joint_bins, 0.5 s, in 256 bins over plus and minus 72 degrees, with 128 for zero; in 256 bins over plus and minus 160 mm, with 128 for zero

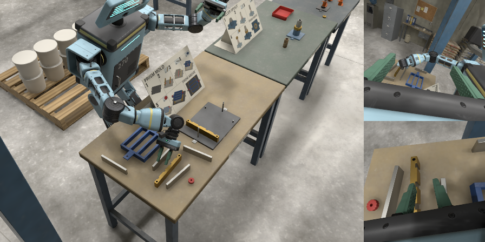R joints 94 34 -98 70 -131 101 126, 579 -410 930, 3 -71 -70, -100 -5 0, 34. L joints 92 36 -21 81 -53 83 -24, 493 195 1414, 0 -100 -7, -99 -1 15, 110. Torso joints 484. Base. Camera 1145 -1243 2278, -33 60 -73, 87 49 1

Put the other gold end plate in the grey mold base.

128 129 128 129 128 128 128 79 128 128 128 129 128 127 129 255 128 191 175 117
